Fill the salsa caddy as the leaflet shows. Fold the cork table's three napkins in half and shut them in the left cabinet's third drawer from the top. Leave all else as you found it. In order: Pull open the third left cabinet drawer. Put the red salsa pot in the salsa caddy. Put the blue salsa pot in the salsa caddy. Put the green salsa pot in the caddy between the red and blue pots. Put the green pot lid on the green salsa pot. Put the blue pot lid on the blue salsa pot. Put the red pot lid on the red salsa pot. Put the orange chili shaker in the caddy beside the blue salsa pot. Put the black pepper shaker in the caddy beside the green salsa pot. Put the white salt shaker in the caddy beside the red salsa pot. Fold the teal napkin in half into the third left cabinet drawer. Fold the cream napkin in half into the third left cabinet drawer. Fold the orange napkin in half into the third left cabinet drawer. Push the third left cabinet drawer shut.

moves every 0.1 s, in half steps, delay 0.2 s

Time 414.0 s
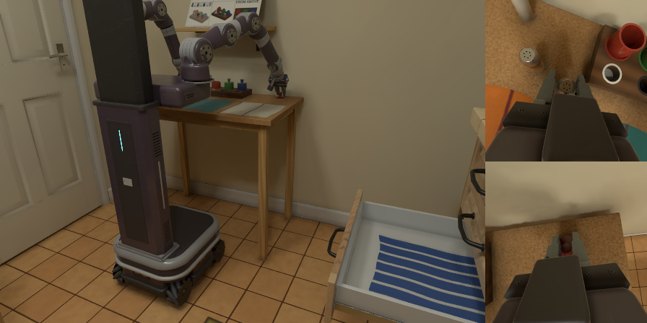C522 R556590715525577559592500461025e507499641 L428587738517577562596500473041e400483672

R498498496500500500496 L499498498500500500496
hold
R499498498500500500496 L500498500500500500496
hold
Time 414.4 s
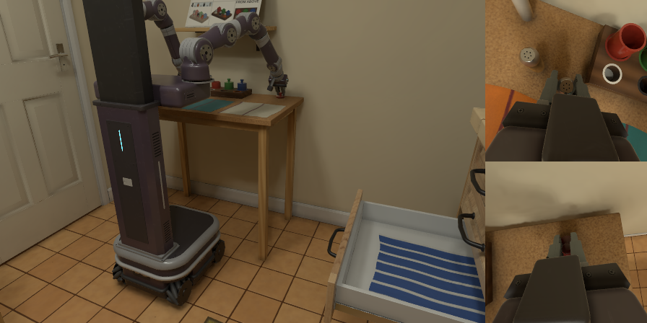C522 R556590715525576560592501461019e507499641 L428587738517577562596500473033e400483672

L497498499
hold
L497498499500500500496
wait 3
R495480494499498498500
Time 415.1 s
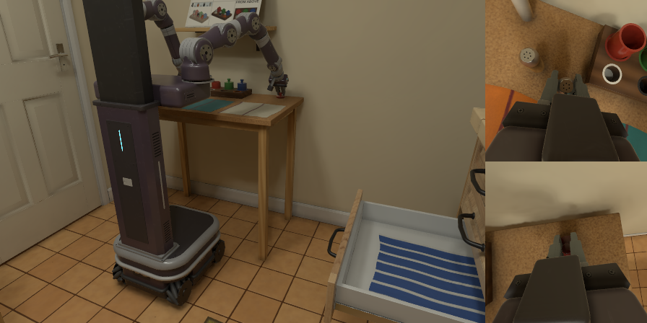C522 R556590715525576560592501461019e507499641 L428587738517577562596500473031e400483672

R488460490499496498500
R474446484500494500500
R456446479500492500500
R438456481500490500500
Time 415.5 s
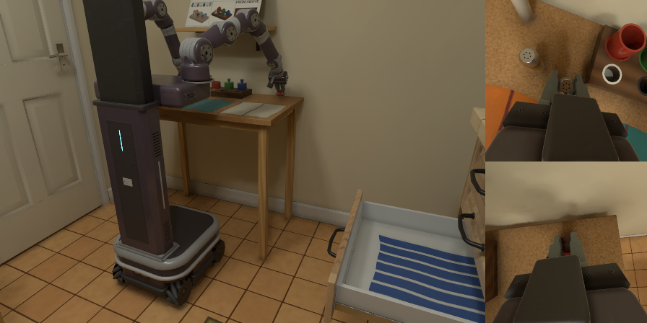C522 R555585714524576560593500463019e506495640 L428587738517577562596500473031e400482672

R422472487500488500500
R414482493500488500500
R412486498500490500500
R411488505498490501500
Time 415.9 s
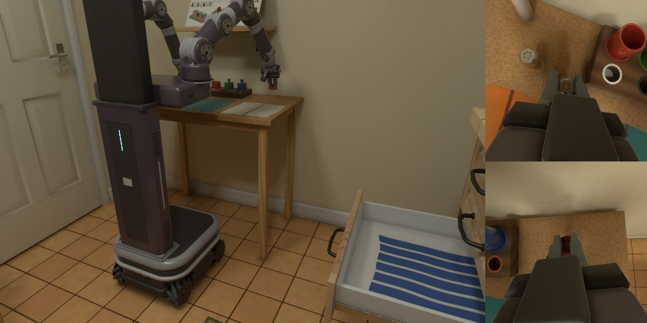C522 R542577711520576561595499469019e501484638 L428587738517577562596500473031e400483672

R413490509498488501500
R413492513500486500500
R412494516500484500500
R414492520500482500500
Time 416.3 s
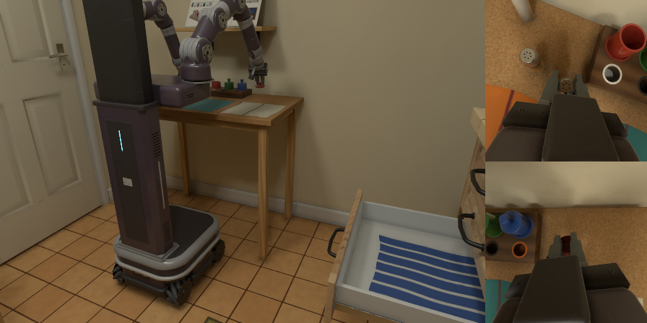C522 R524575712516577562597499476019e492478638 L428587738517577562596500473031e400483672

R417492521501482502500
R417494522501482502500
R417496525500482500500
R418494529500484500500
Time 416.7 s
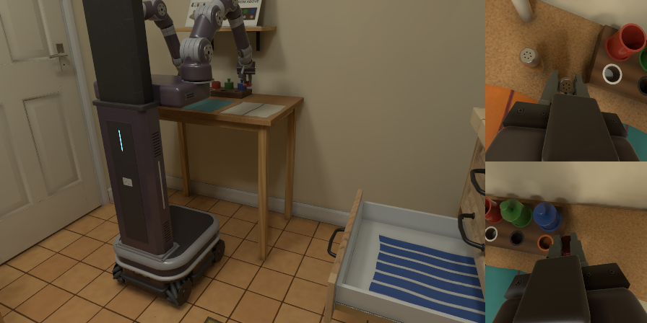C522 R507573717508577564599499488019e484475640 L428587738517577562596500473031e400483672

R419494530501484502500
R423494533501484502500
R426494536500486500500
R427496538500488500500
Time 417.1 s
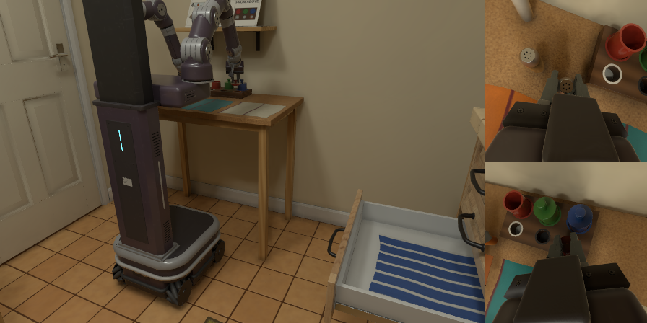C522 R489573724500577564600500500019e476475643 L428587738517577562596500473031e400483672

R429494541500488500500
R430494543500486500500
R433496546501488502500
R442498555501490502500
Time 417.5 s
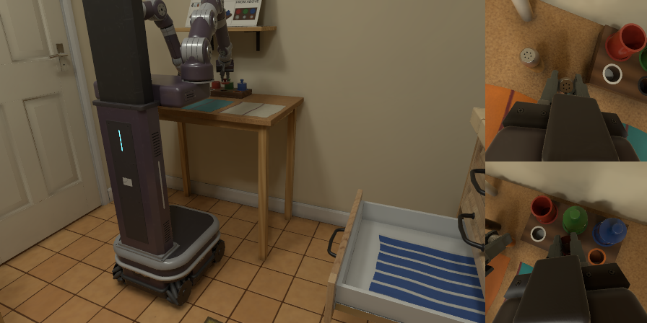C522 R474572733495577563600499509019e469477648 L428587738517577562596500473031e400483672

R453498563
R468498571500496500500
R480496574
R492496562
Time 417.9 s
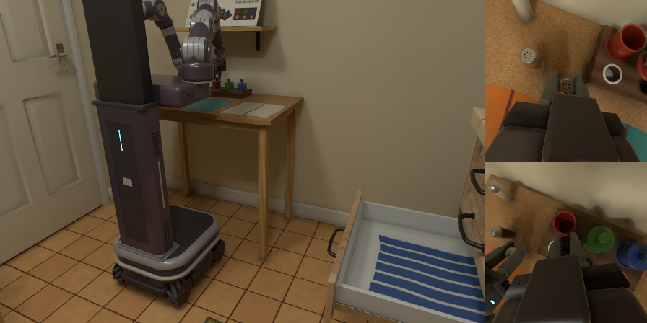C522 R463572745490577563599500516019e463483653 L428587738517577562596500473031e400482672

R498496541
R501496520502500499500
R503496505
hold
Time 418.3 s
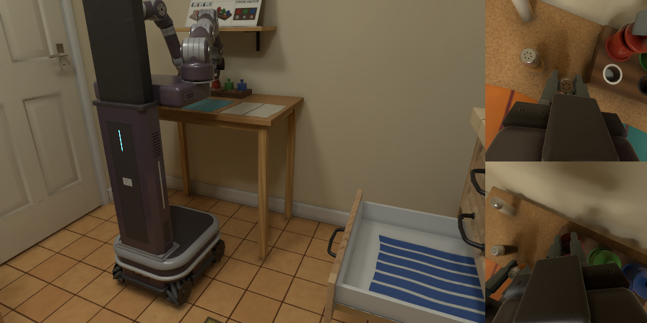C522 R461572757490577563599500517019e462494659 L428587738517577562596500473031e400482672

hold
hold
hold
hold
R501498497
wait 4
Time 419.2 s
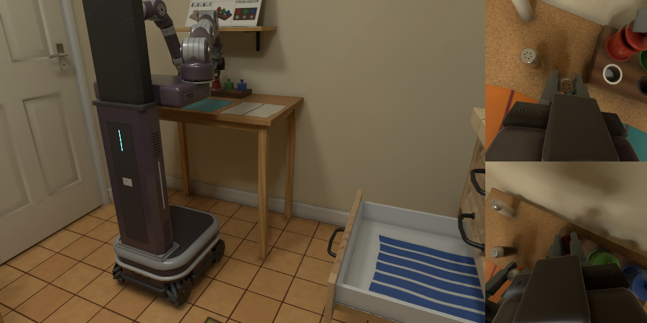C522 R461572757490577563599500517019e462495659 L428587738517577562596500473031e400482672

R499500498
R500502500
R499502498
R501504497
R501504497
R501506497
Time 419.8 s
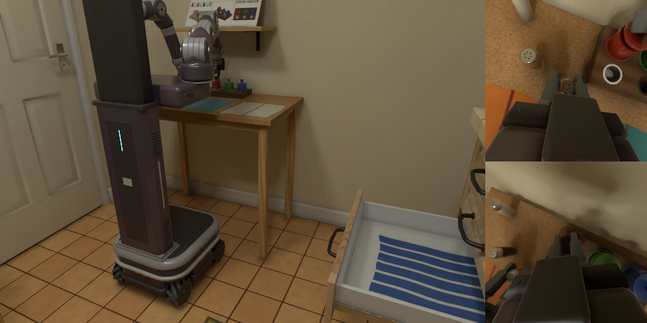C522 R461573758490577563599500517019e462496659 L428587738517577562596500473031e400482672

R501506497
R500506496
R501504497
R501506497
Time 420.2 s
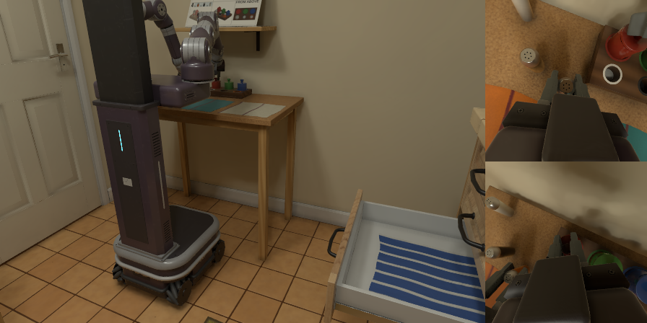C522 R461574758490577563599499517019e462497660 L428587738517577562596500473031e400482672

R501498497
hold
hold
hold
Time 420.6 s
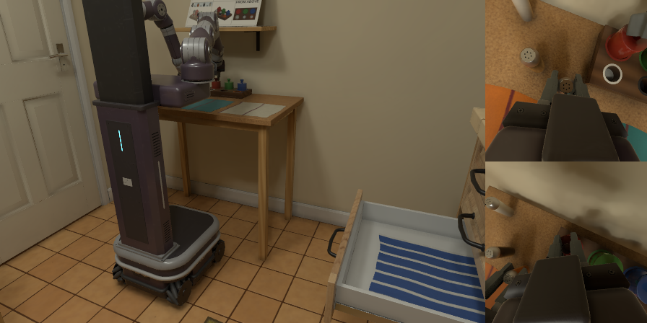C522 R461575758490577563599500517019e462497660 L428587738517577562596500473031e400483672

hold
hold
R499498498500500500519
hold
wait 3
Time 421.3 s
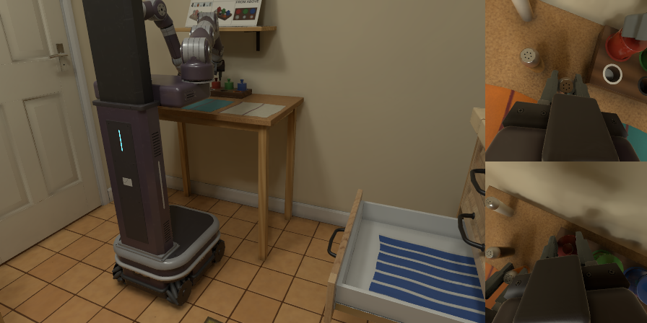C522 R461575758490577563599500517038e462497660 L428587738517577562596500473031e400482672

hold
R503490479
R504484458
R510480437501500502500
R517480425501502502500
R525484419501504502500
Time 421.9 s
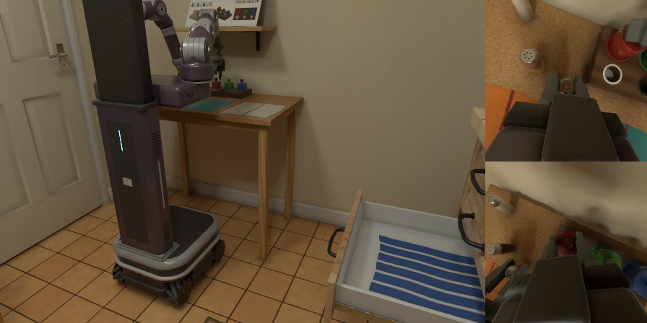C522 R461573754490577563599499517038e462492658 L428587738517577562596500473031e400482672

R533490417500506500500 L501496497
R539494416500506500500 L501486497
R542494417500506500500 L501472497
R544494421500508500500 L503456496
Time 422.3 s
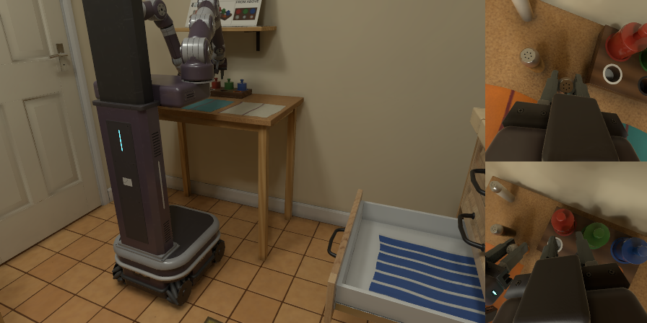C522 R466570739491576564599500514038e465479650 L428587738517577562596500473031e400482672

R546494422500508500500 L510450493502500499500
R547494424500510500500 L525458488
R548492425500512500500 L540472483500502500500
R549488427499514498500e517468463 L549484478500504500500e514492493
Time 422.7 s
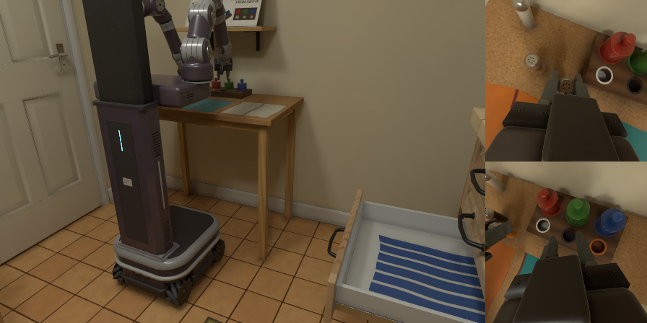C522 R475569722494576565600500509038e469471641 L429580737518577562596500473031e399477669

R550484429497516499500e517470461 L553490476500504500500e526498490
R553480430498516501500e515472457 L554492478500506500500e528500493
R554480432500516500500e516474455 L554494478500510500500e527500496
R554476434500516500500 L554494478499512498500
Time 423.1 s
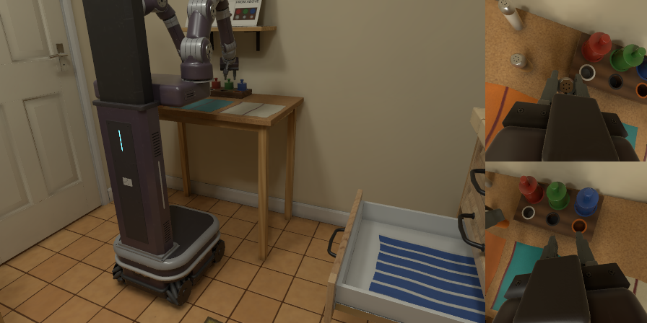C522 R486566707501576565600500499038e473465632 L439576734519577562596500471031e404474666

R553478434499518498500 L551498477499512498500
R554478434499518498500 L554498478502512499500
R554478434500518500500 L554496478502512499500
R557480434500518500500 L555494480500512500500
